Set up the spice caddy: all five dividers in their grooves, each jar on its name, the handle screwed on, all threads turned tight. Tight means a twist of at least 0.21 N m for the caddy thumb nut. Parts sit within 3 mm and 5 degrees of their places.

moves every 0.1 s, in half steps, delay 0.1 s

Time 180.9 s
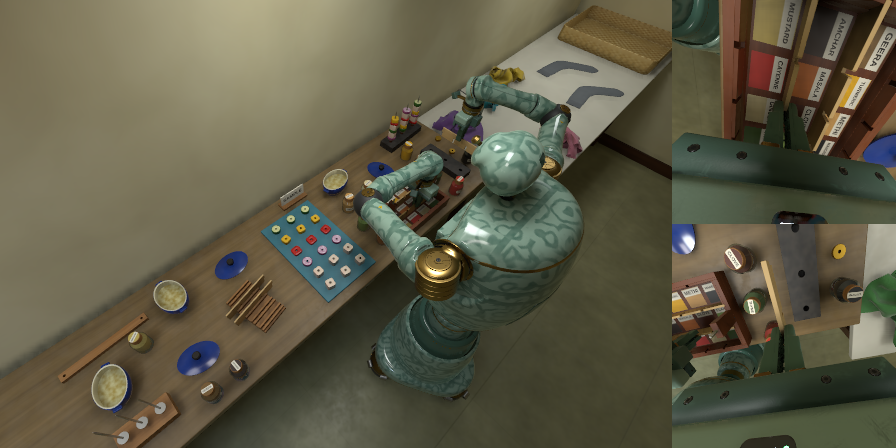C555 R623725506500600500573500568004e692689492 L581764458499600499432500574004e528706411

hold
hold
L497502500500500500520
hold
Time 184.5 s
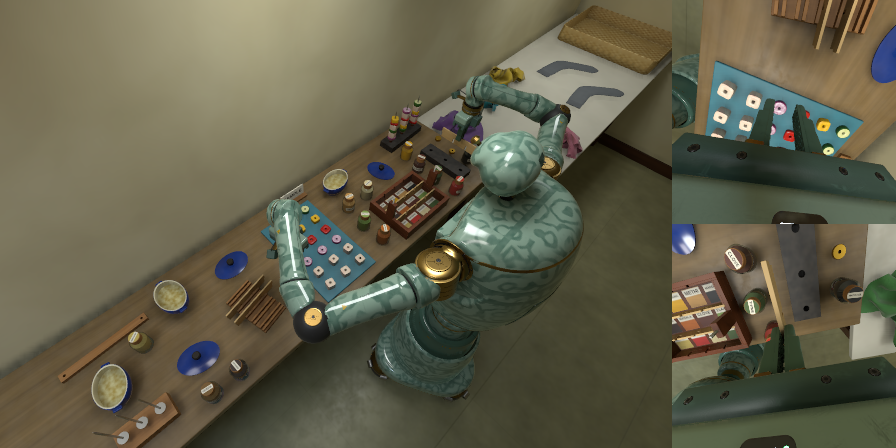C555 R623725506500600500573500568004e692689492 L466738382501600500421501561024e490692315

L410504441498496501500
L410506441500496503500
L411506443500496503500
L412504444500496500500
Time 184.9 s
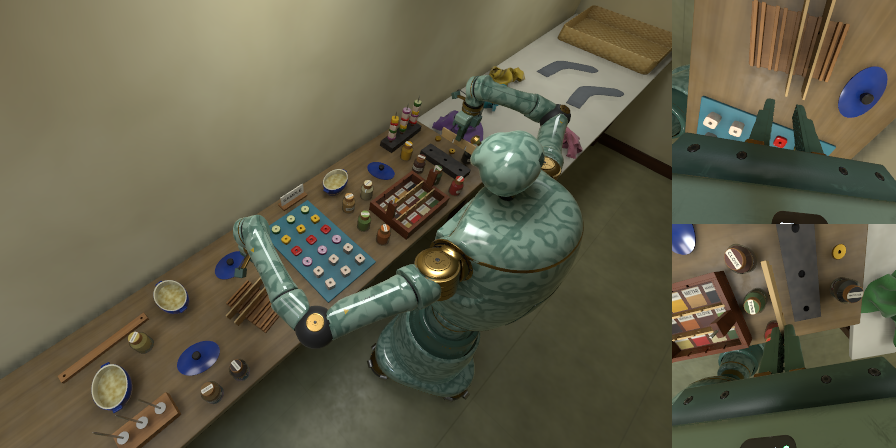C555 R623725506500600500573500568004e692689492 L444739367501600500419501559024e491693313

L419502449498496501500
L430504456500496503500
L452502472
L480500488
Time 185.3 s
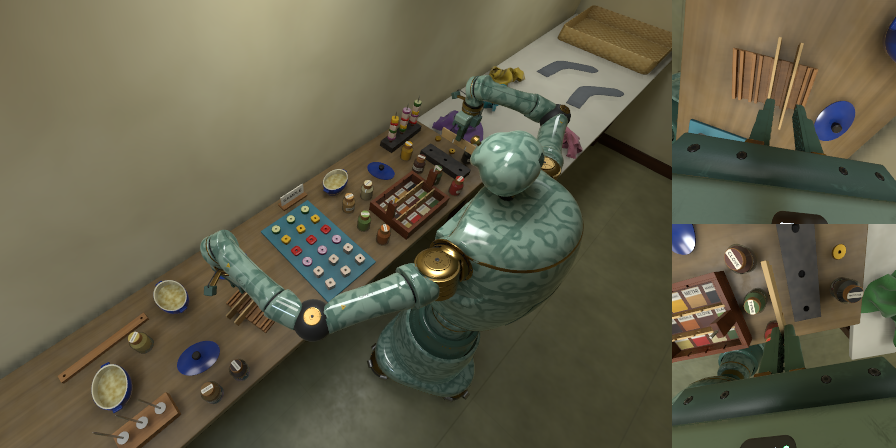C555 R623725506500600500573500568004e692689492 L430740357501600500418501557024e489694318

hold
hold
hold
hold
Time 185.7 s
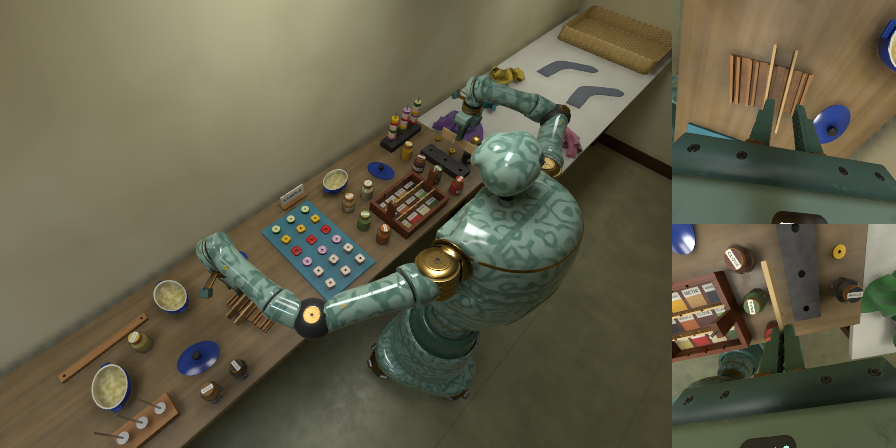C555 R623725506500600500573500568004e692689492 L429740357500600500418500557024e489694318

L503532510
L506566521
L506582521
L504580515501500502500
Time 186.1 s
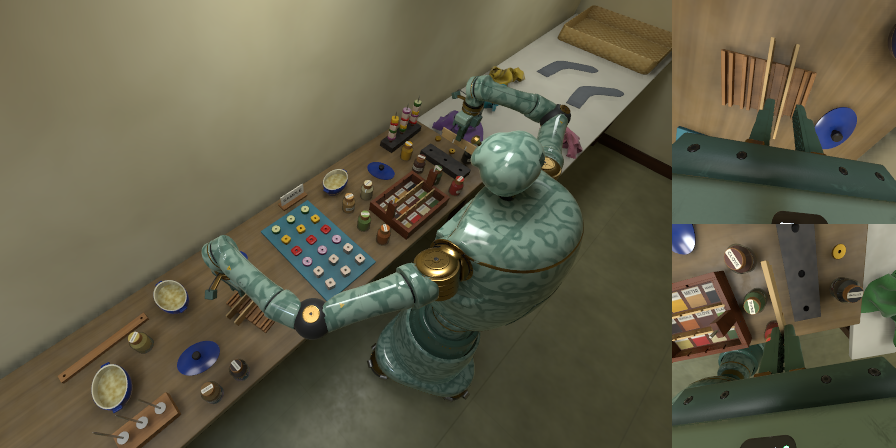C555 R623725506500600500573500568004e692689492 L430749360500600500417500556024e489696319

L503570508
L503558500
L502532499
hold
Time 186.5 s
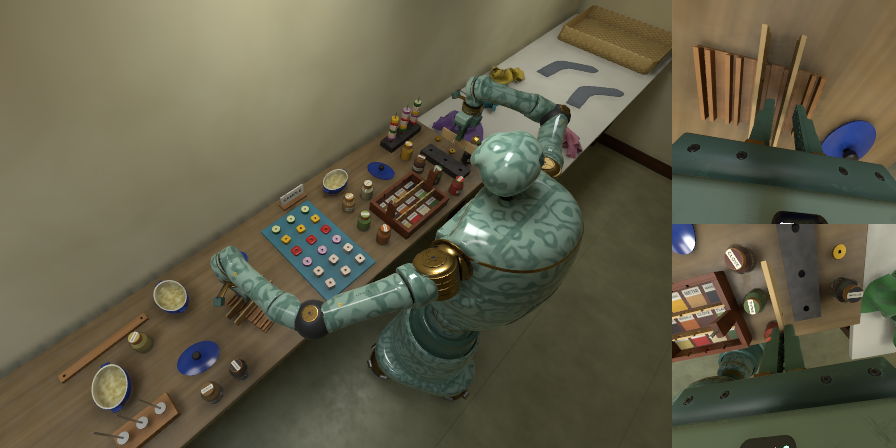C555 R623725506500600500573500568004e692689492 L430764361500600500417500556024e489702320

hold
L500498500
L500500500
L500500500500500500476
hold
